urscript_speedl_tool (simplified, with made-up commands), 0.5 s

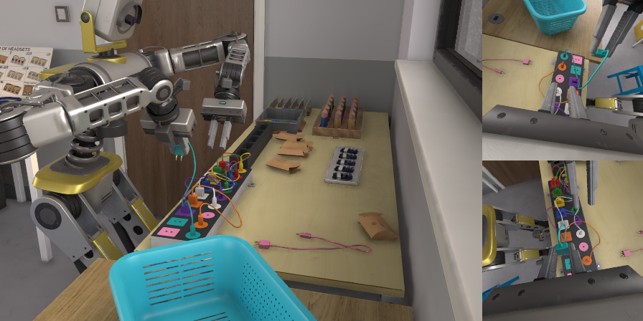R -148 355 1064, 14 83 55, 97 1 -25, 22. L -62 371 1146, -17 74 -65, -97 0 26, 22. Base. Camera 1320, 0 34 94, 100 0 0

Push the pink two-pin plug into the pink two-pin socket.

right: speedl(in_tool([-0.190, 0.001, 0.094, -0.01, 0.75, 0.00]), a=5)
right: rq_move(255)
left: speedl(in_tool([-0.001, 0.000, -0.001, 0.00, 0.00, 0.00]), a=5)
left: rq_move(205)
set_base([0.000, 0.000, 0.000])
